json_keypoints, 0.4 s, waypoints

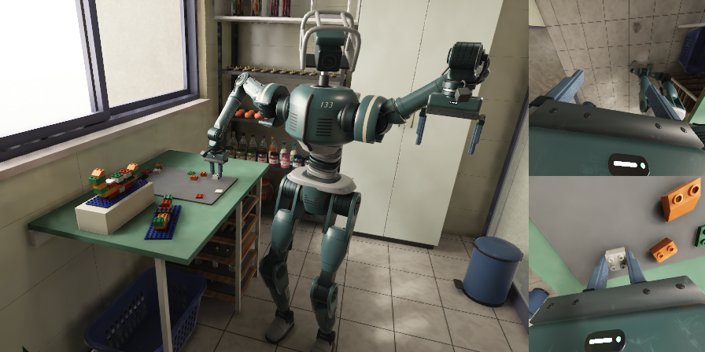R 60 -523 29, -1 1 -100, 20 -98 -1, 31. L 332 479 451, 0 0 -100, 0 -100 0, 110. Base. Camera 1275 559 679, -78 -51 -37, -56 83 4
{"right": {"points": [61.2, -523.5, 149.2, 55.1, -497.7, 29.4, 65.4, -548.0, 29.0]}, "left": {"points": [332.5, 479.0, 570.6, 332.5, 414.0, 450.5, 332.5, 544.0, 450.6]}, "base": [0.0, 0.0, 0.000]}

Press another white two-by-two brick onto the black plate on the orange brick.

{"right": {"points": [62.3, -523.6, 164.3, 57.5, -503.0, 44.5, 65.5, -542.4, 44.2]}}
